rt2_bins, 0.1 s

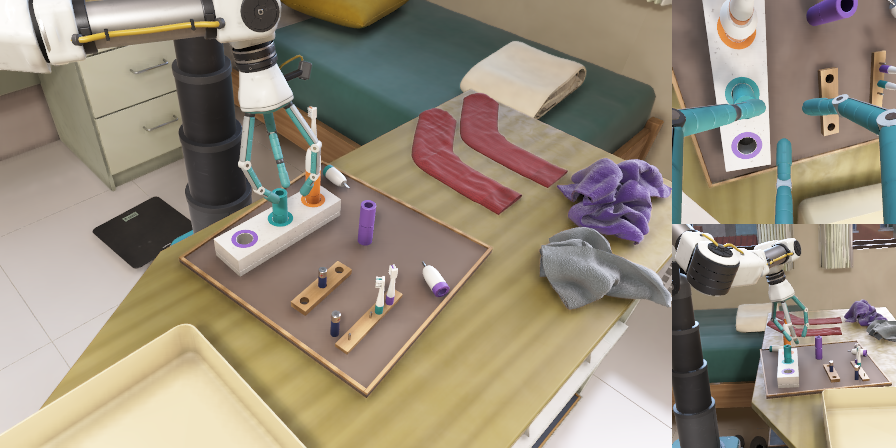R 418 -116 137, 25 4 -97, 85 -49 20, 40, tips 0 -27 199, 23 13 199, -23 13 199. Camera 961 -552 690, -52 53 -67, 69 73 4

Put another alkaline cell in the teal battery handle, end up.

0 143 125 123 130 131 115 195 128 128 128 128 128 128 127 129 128
